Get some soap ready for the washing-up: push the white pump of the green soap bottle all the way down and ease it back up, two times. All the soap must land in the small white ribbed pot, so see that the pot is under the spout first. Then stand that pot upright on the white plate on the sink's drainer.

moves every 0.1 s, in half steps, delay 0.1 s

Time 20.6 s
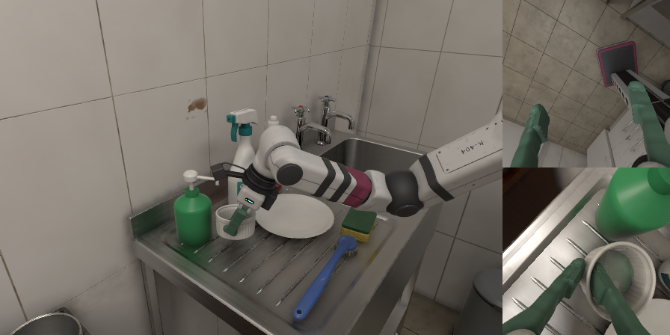C525 R493608398457590509521500598005e574579387 L585533234500600500490500599100e639477208

R523498512503500500500
R545498526506500499500
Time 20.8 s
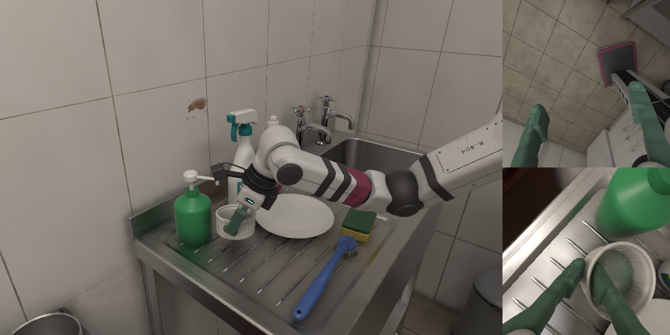C525 R493608398457590509521500598005e574579387 L585533234500600500490500599100e639477208

R565500540507500500500
R578500550508500499500
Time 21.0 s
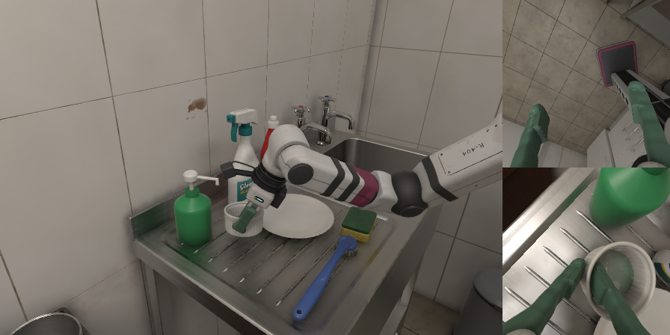C525 R499608401458590512521497598005e578581390 L585534234500600500490500599100e639477208

R585500553508500499500
R584500551510500497500
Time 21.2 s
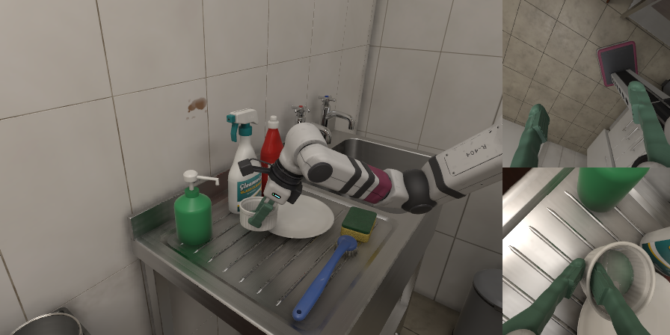C525 R511608408458589515521494598005e590583400 L586533235500600500490500599100e639477208

R582502550511500498500
R577506547510500497500
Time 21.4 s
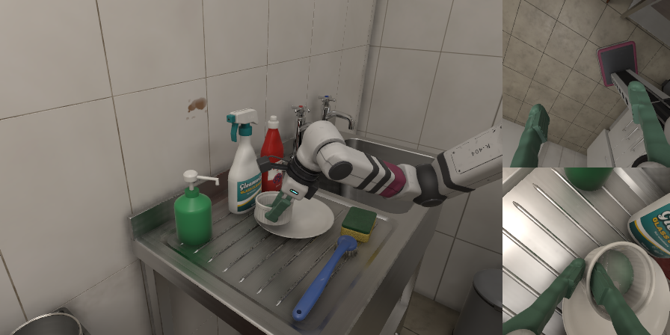C525 R517608413458589518521491597005e595583403 L586533235500600500490500599100e639477208

R558520535507500498500
R538532523
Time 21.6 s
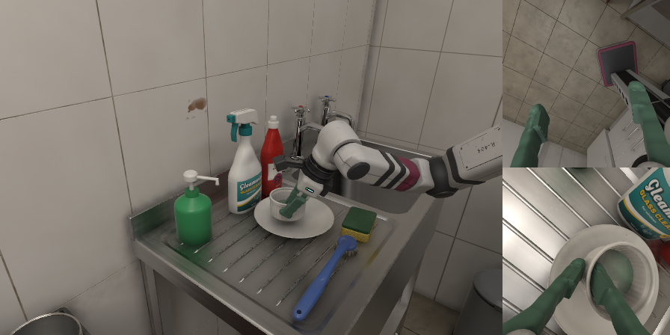C525 R525610417459589521521487597005e604582410 L586533235500600500490500599100e639477208

R517532510503500500500
R503524502503500500526
